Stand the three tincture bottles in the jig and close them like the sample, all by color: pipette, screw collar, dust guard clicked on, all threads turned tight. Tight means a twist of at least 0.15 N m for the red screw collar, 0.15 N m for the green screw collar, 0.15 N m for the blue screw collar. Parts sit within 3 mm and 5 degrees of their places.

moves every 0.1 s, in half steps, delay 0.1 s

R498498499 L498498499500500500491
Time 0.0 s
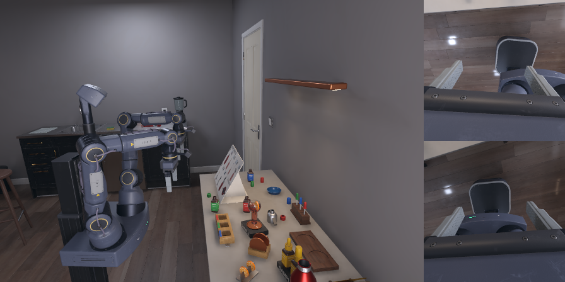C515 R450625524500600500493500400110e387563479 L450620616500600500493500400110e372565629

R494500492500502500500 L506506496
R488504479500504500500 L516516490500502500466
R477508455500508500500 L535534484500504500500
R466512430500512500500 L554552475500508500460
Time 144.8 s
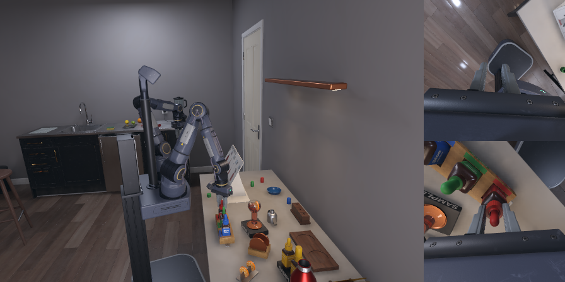C515 R508677564500600500424500565028e482551592 L433622734501600500577500436025e384544676

R498500500500502500511
hold
hold
hold
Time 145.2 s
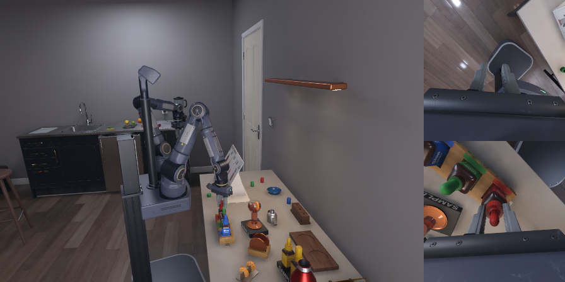C515 R508677564500600500424500565039e482551592 L433622734501600500577500436025e384544676

R498496498
R498484498
R500466500
R498446500
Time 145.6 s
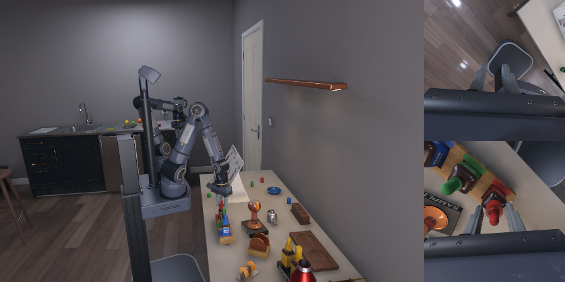C515 R508676564500600500425500566039e481550593 L433622734501600500577500436025e384544676

R498434502500498500500
R494446517500482500500
R490464539500462502503
R483482562500444502500
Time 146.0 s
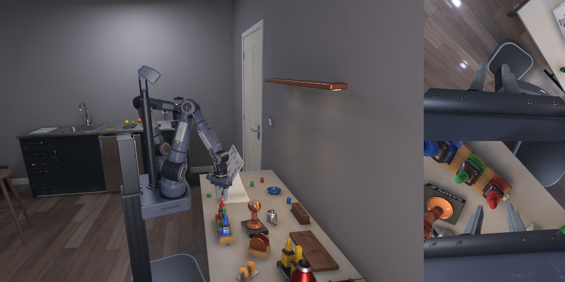C515 R507663567500600500419500558039e464546599 L433622734501600500577500436025e384544676

R479494577500434500504
R476500585500428500500
R476504585500428500500
R478508585502428500500
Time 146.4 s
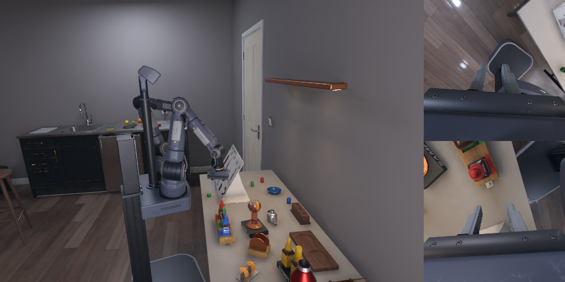C515 R502662584500600499401500511043e453544600 L433622734501600500577500436025e384544676

R478508585502426500500
R476508583502428500500
R478510583502428500500
R478514583502430500500
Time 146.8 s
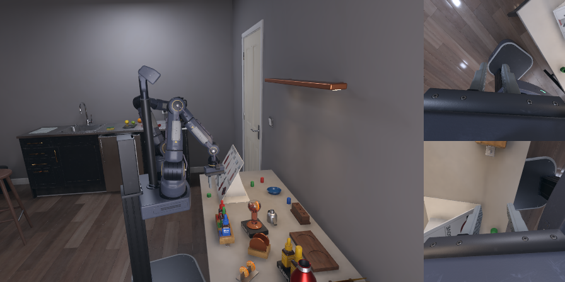C515 R498664601500600499408500462043e450543600 L433622734501600500577500436025e384544676

R478516585502428500500
R478520583502428500500
R478526581502426500500
R480532575502428500500
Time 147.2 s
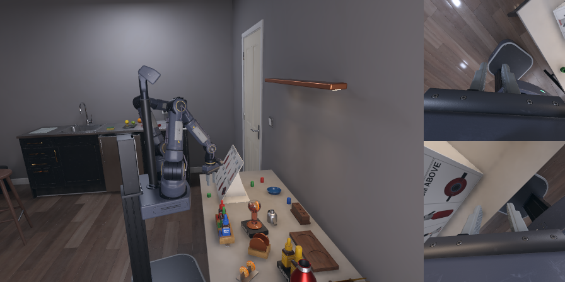C515 R493668622500600499447499415043e452546606 L433622734501600500577500436025e384544676

R482540576502428500500
R484552564502430500500
R485562552502430500500
R490562535502438500500
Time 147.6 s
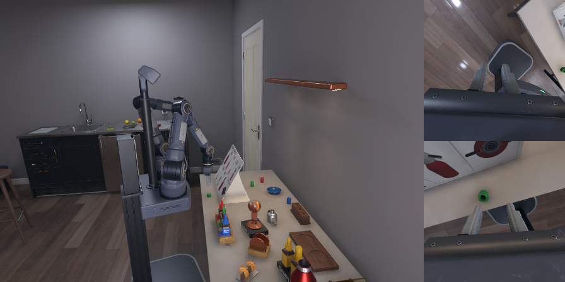C515 R489677636500600500493500400043e457550614 L433622734501600500577499436025e384544676

R496552518500454500500
R497538503500472500500
R498524500502486500500
R499512496
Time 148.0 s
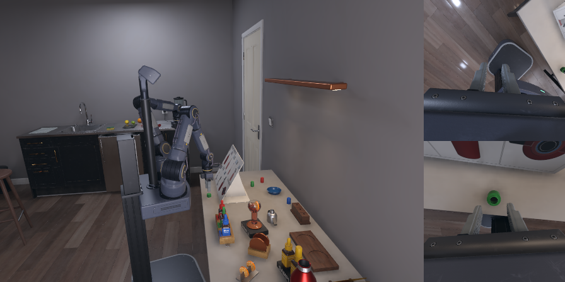C515 R487689642500600499531500405043e467558622 L433622734501600500577499436025e384544676

hold
hold
R500498498
hold
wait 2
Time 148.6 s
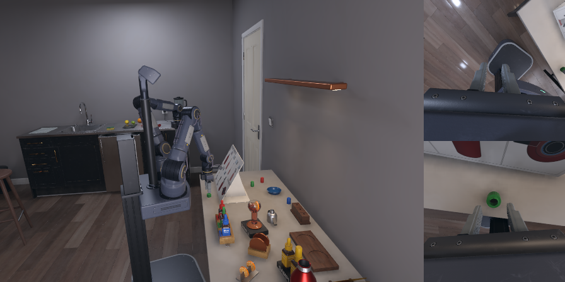C515 R488690642500600500532500405043e468558622 L433622734501600500577499436025e384544676

R501500496
hold
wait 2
R502510500
R504524501
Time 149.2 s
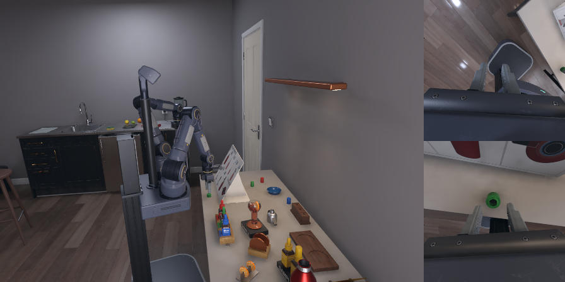C515 R488690642500600500532500405043e468558622 L433622734501600500577499436025e384544676

R502534500
R502536500
R500530500
R500518498
